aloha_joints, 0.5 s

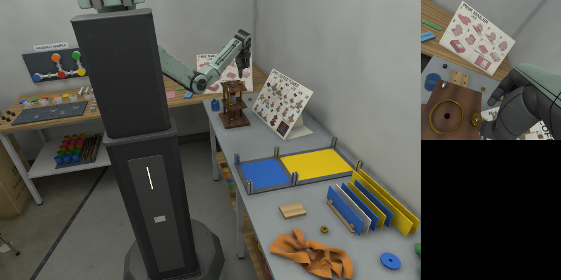R joints 62 40 80 24 -91 -35, 483 -561 306, 0 0 -100, 94 -35 0, 18, tips 19 30 149, 21 82 150, 8 52 89, -14 48 79. Torso joints 726. Base. Camera -1051 -116 885, 83 -13 -54, -19 -98 -7
[1.090, 0.701, 1.404, 0.417, -1.590, -0.611, 0.16, 0.019, 0.030, 0.149, 0.021, 0.082, 0.150, 0.008, 0.052, 0.089, -0.014, 0.048, 0.079, 0.726, 0.000, 0.000, 0.000]

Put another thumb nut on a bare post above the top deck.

[1.090, 0.701, 1.405, 0.417, -1.590, -0.611, 0.15, 0.019, 0.030, 0.149, 0.020, 0.082, 0.150, 0.008, 0.052, 0.089, -0.013, 0.048, 0.079, 0.726, -0.038, 0.000, -0.002]
